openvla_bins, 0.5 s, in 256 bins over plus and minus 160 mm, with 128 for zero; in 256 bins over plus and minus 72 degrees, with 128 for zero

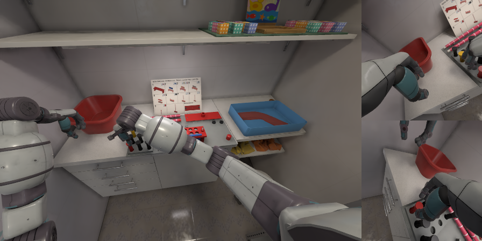R -315 118 704, 1 74 67, -76 -43 49, 40, tips 21 28 154, 30 88 155, 6 88 155. L -535 53 627, 0 75 66, 13 66 -74, 43, tips 21 -26 153, 30 -89 155, 6 -90 154. Base. Head -8 42. Camera 1551, 0 -74 -67

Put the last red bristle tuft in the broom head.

128 138 138 128 128 128 85 128 128 128 128 128 128 128 128 128 128 128 128 128 128 128 92 128 128 128 128 128 128 128 128 128 128 128 128 128 128
